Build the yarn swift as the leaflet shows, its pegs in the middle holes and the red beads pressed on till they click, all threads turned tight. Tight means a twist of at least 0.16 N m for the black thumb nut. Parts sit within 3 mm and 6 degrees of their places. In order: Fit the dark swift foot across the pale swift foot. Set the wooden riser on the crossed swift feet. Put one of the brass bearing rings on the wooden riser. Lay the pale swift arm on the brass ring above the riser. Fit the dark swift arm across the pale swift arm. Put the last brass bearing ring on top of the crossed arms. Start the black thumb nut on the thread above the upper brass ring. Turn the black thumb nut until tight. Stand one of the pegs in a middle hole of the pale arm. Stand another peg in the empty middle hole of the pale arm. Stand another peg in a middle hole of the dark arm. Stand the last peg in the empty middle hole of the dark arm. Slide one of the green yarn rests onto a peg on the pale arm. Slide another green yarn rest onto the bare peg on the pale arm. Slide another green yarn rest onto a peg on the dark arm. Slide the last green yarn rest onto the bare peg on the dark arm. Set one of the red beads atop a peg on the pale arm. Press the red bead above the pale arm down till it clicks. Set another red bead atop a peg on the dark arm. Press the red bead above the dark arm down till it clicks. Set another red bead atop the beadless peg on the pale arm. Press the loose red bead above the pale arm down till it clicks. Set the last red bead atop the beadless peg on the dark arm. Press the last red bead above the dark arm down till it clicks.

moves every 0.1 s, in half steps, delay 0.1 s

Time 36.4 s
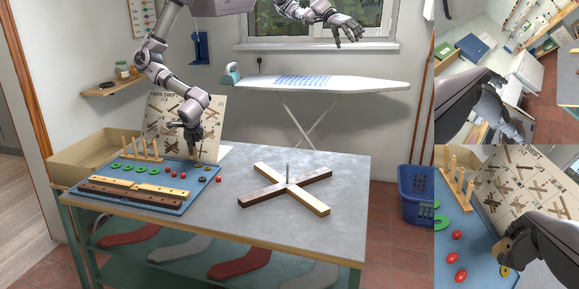C523 R459643577500600499494501600029t515525624i522568625m505570625r488541557l472539552e421555607 L631558647532591473474536590096t515512623i526395624m505394625r484394622l460398603e586523760

R580482458501538498500
R582482458500538500500
R582484458500538500500
R581484460501538498500
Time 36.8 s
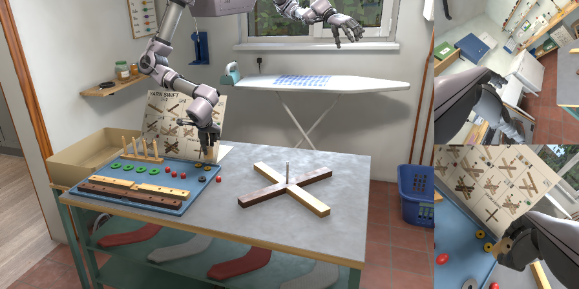C523 R478639567499600499526501597029t515525624i522568625m505570625r488542556l472539551e428558600 L631558647532591473474536590096t515512623i526395624m505394625r484394622l460398603e586523760

R582482458501540498500
R580482458500540500500
R582482458498540499500
R582482458498538499500
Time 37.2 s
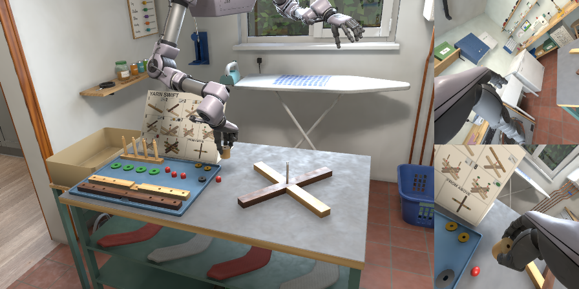C523 R495635559499600500552500585029t515525624i522568625m505570625r488542556l472539551e436561595 L631558647532591473474536590096t515512623i526395624m505394625r484394622l460398603e586523760

R579484460498538499500
R580484458501538498500
R580482458501538498500
R580482458498538499500
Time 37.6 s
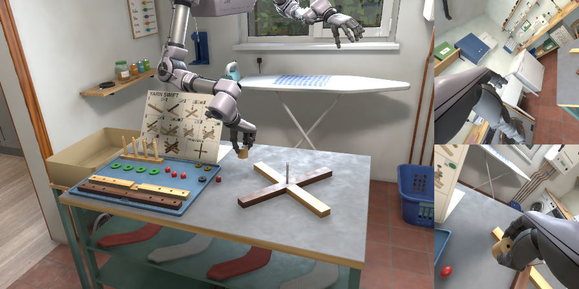C523 R509632551500600500571500570029t515525624i522568625m505570625r488542556l472539551e446564592 L631558647532591473474536590096t515512623i526395624m505394625r484394622l460398603e586523760

R581484460498538499500
R581484460500538500500
R583482457500540500500
R580482458498538499500
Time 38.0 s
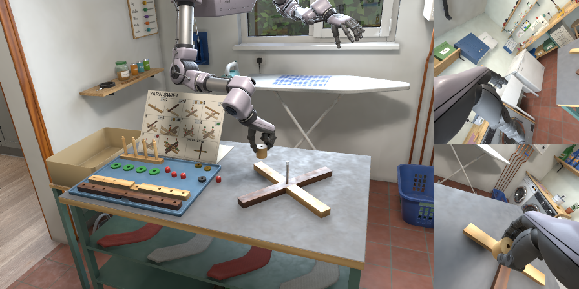C523 R529628541499600500589500545029t515525624i522568625m505570625r488542556l472539551e459566590 L631558647532591473474536590096t515512623i526395624m505394625r484394622l460398603e586523760

R577482461498538499500
R574484462498536499500
R564486469498530499500
R544490477498520499500
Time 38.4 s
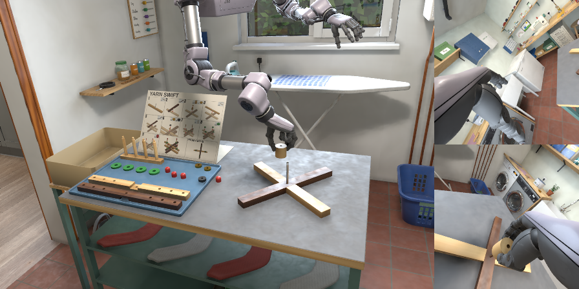C523 R545625533500600500598500520029t515525624i522568625m505570625r488542556l472539551e472567589 L631558647532591473474536590096t515512623i526395624m505394625r484394622l460398603e586523760

R521494488498512499500
hold
hold
hold
